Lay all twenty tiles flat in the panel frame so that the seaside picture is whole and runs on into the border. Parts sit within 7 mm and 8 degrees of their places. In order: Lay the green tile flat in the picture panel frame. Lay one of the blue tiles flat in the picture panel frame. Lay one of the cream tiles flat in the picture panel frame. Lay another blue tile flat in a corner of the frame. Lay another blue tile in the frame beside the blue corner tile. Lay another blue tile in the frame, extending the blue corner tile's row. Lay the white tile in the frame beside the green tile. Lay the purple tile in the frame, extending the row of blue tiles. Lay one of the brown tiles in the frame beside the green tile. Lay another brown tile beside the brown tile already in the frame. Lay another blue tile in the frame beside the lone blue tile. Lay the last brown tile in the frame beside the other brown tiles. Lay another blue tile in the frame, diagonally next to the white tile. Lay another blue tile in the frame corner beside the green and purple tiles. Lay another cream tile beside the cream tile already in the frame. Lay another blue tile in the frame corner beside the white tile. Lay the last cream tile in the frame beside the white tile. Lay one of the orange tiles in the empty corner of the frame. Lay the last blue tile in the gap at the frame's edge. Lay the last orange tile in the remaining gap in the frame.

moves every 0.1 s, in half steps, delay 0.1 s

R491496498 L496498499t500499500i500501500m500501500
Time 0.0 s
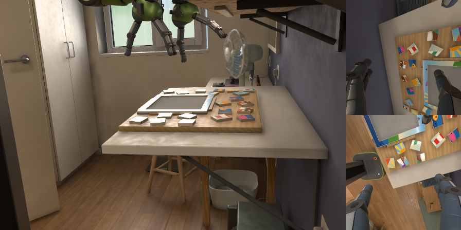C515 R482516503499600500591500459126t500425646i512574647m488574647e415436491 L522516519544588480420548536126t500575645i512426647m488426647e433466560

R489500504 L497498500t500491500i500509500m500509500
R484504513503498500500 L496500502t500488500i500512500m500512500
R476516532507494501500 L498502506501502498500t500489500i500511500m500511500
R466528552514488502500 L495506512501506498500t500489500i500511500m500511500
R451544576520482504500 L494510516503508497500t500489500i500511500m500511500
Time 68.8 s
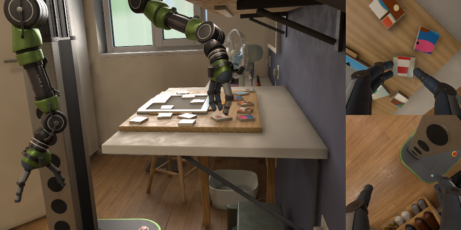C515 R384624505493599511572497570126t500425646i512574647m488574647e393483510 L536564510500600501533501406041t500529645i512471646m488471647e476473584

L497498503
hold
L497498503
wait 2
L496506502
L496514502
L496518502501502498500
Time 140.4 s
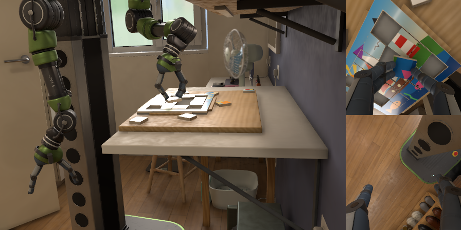C515 R390626518496599513588497547126t500425646i512574647m488574647e400485521 L492561555507600502403507476032t500524645i512476647m488476647e467491633

L427506472499554502500
L453506481500534503500
hold
hold
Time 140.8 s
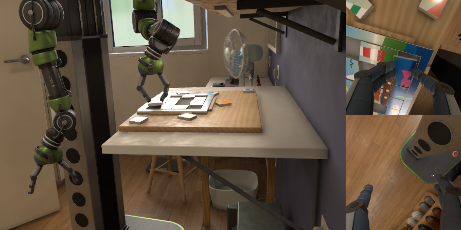C515 R390626518496599513588497547126t500425646i512574647m488574647e400485521 L480561551507600500400507505032t500524645i512476647m488476647e470491632

hold
hold
hold
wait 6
L502510501498500499500
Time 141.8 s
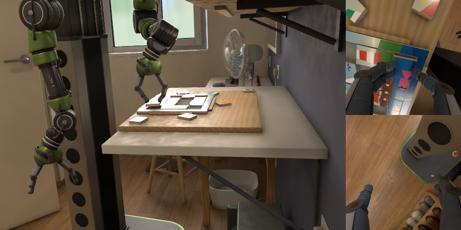C515 R390626518496599513588497547126t500425646i512574647m488574647e400485521 L479562550507600500400507507032t500524645i512476647m488476647e471492631

L502518501498502499500
L502524501
L500520500
hold
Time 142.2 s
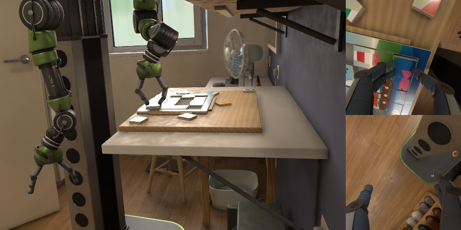C515 R390626518496599513588497547126t500425646i512574647m488574647e400485521 L479564550507600499401507508032t500524645i512476647m488476647e471492631

L500506500
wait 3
Lt500486495i500512496m500512496
Lt500493498i500506498m500506498
Lt500501500i500499499m500499499
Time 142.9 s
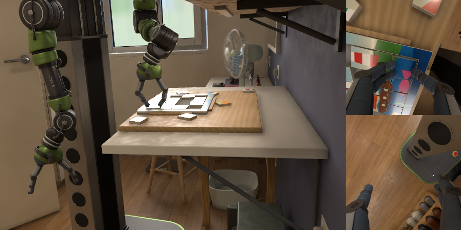C515 R390626518496599513588497547126t500425646i512574647m488574647e400485521 L479566550507600499401507508032t500524645i512476647m488476647e471492630

Lt500504501i500497500m500497500
Lt500505501i500496500m500496500
Lt500504501i500497501
L502496501t500501500m500499500
